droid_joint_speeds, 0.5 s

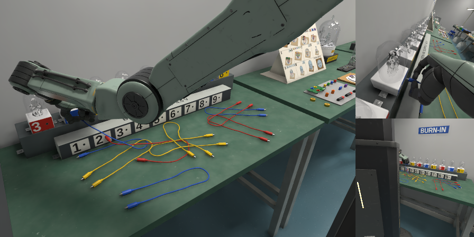R joints -1 43 52 -40 -102 125, 735 -136 100, 26 -17 -95, -55 -83 0, 0, tips 22 42 129, 27 65 131, 8 54 75, -14 52 67. Torso joints 680. Base. Camera 136 427 554, 34 -79 -51, -92 -39 0

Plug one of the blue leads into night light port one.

[0.01, 0.12, -0.23, 0.02, 0.05, 0.10, 1.00, 0.004, 0.011, -0.007, 0.002, -0.009, -0.007, 0.000, 0.000, 0.000, 0.000, 0.000, 0.000, 0.000, 0.000, 0.000, 0.000]
